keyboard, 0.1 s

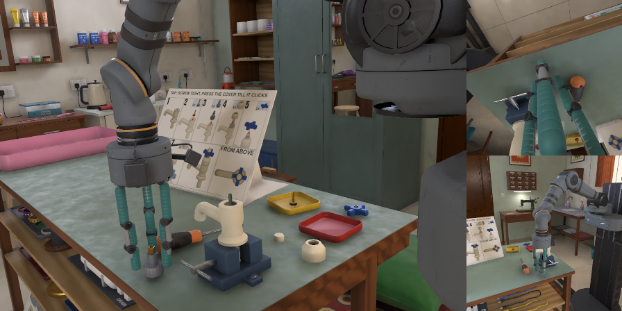R -157 326 653, 0 100 0, -92 0 40, 42. Base. Camera 365, -1 24 97, 100 6 0

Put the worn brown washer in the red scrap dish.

> d2 r14 e1
